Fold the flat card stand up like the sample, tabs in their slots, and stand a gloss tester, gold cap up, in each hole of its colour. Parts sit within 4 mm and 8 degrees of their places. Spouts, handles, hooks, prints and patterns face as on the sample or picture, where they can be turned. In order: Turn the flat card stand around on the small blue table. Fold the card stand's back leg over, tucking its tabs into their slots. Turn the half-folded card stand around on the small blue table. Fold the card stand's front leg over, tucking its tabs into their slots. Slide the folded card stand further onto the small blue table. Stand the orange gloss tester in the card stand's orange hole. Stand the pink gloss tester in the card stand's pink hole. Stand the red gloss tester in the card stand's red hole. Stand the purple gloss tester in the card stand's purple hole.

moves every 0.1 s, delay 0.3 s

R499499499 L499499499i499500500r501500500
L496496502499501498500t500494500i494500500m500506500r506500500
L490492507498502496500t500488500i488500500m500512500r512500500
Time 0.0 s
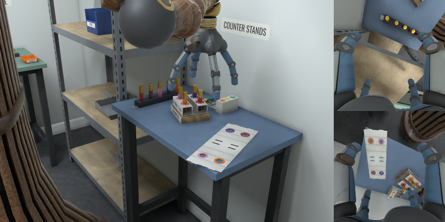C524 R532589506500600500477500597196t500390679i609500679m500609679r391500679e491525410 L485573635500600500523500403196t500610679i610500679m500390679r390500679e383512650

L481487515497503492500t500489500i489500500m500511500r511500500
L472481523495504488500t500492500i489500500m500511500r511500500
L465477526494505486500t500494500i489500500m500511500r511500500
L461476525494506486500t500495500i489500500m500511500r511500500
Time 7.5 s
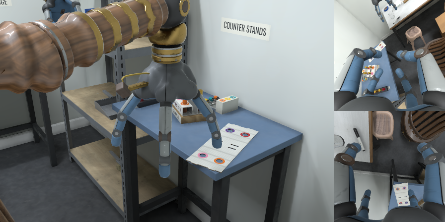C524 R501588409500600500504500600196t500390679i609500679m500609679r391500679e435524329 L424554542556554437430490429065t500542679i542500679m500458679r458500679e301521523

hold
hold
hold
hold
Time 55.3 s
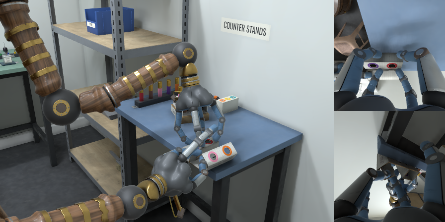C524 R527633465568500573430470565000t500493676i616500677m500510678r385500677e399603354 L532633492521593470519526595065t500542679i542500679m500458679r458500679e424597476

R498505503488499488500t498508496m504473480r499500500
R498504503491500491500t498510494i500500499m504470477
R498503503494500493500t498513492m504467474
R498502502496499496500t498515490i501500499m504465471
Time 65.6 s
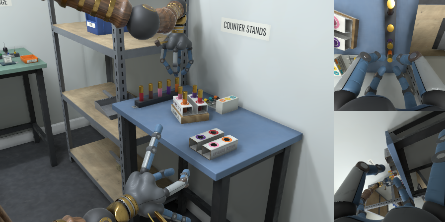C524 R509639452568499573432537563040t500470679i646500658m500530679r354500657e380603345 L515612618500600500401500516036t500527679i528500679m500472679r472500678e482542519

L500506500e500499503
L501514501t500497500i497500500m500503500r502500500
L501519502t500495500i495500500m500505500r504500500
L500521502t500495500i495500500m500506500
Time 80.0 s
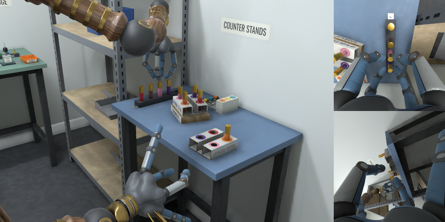C524 R509639452568499573432537563040t500470679i646500658m500530679r354500657e380603346 L496613603500600499401500516035t500527679i528500679m500473678r472500679e479551502

L498517500t500494500i495500500m500504500r505500500
L499509500t500494500i495500500m500504500r505500500
L499503499t500494500i495500500m500504500r505500500
L499500499t500494500i494500500m500505500r505500500
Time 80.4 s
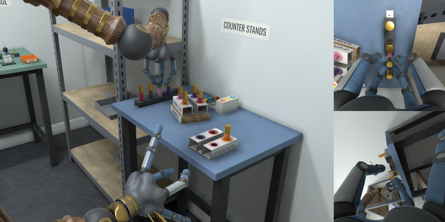C524 R509639452568499573432537563040t500470679i646500658m500530679r354500657e380603346 L496621604500600500401500516026t500522679i523500679m500476679r477500679e477554502

Lt500494500i494500500m500505500r506500500
Lt500500499i497500500m500500499r506500500
Lt500493496i491500495m500509495r508500495
Lt500488492i483500489m500517490r516500489
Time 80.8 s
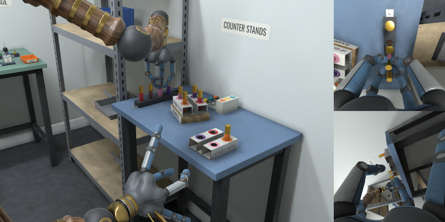C524 R509639452568499573432537563040t500470679i646500658m500530679r354500657e380603346 L496623604500600500401500516016t500515680i518500680m500480679r482500680e476555502

Lt500483490i477500485m500523487r522500485
hold
L499497499t500485491r521500487
L499490499
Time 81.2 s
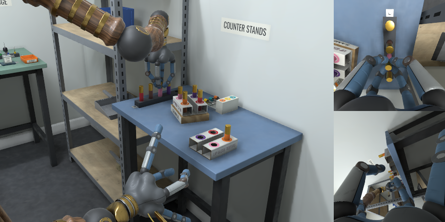C524 R509639452568499573432537563040t500470679i646500658m500530679r354500657e380603346 L496623604500600500401500516013t500513679i516500679m500481678r484500679e476555502

L499480499
L499469499
L499461499500499499500e510483499
L499452499502499498500e511480497
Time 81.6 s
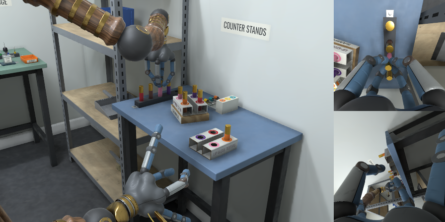C524 R509639452568499573432537563040t500470679i646500658m500530679r354500657e380603346 L496621604500600500401500516013t500513678i516500679m500481678r484500679e477555502

L499447496503500496500e510480492
L503448486503500496500e513471481
L508456474502500496500e514465470
L514471461e506477461
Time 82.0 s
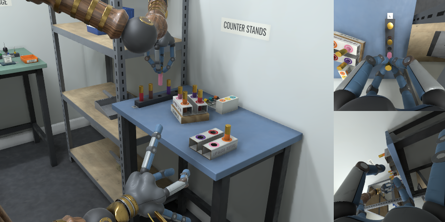C524 R509639452568499573432537563040t500470679i646500658m500530679r354500657e380603345 L496603604502600502401502515013t500513678i516500679m500481678r484500679e480548501

L517486452e497493456
L519495448e492499454
L519499447499500500500e490499455
L519500448e488499457
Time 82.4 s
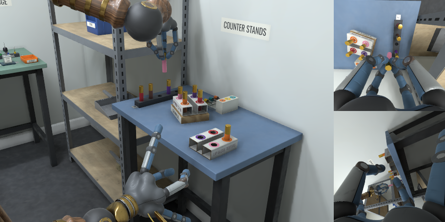C524 R509639451568499573432537563040t500470679i646500658m500530679r354500657e380603346 L501587591508600505401507515013t500513678i516500679m500481678r484500679e485537489

L519499448498500499500e487498459
L519499448e486497461
L519500448e485497463
L519500448e484496464
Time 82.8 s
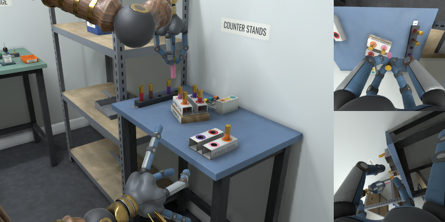C524 R509639451568499573432537563040t500470679i646500658m500530679r354500657e380603346 L509586568508600505401507515013t500513678i516500679m500481678r484500679e480537468

L519499449498500500500e484495467
L519499449e484495470
L519499449e483495471
L519499449498501499500t500486492i478499486r521499487e483494472
